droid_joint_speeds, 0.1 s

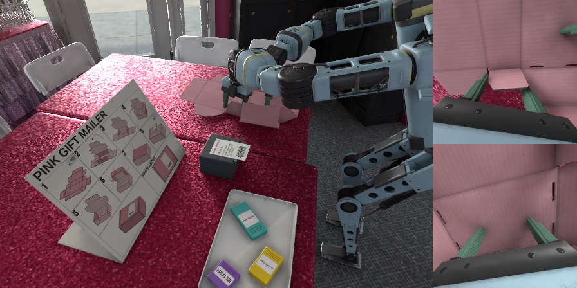R joints 96 9 -92 76 71 -80 62, 513 -5 12, 1 0 -100, 12 -99 0, 90. L joints 99 22 -86 68 73 -79 -54, 615 147 45, 8 0 -100, -98 18 -8, 69. Torso joints 411. Base. Camera 299 1027 669, 31 -69 -66, -91 -41 -1

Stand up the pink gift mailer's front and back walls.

[0.00, 0.00, 0.00, 0.00, 0.00, 0.00, 0.00, 0.18, 0.16, 0.12, -0.15, 0.29, 0.19, -0.05, 0.20, 0.38, 0.001, 0.000, 0.000, 0.00]
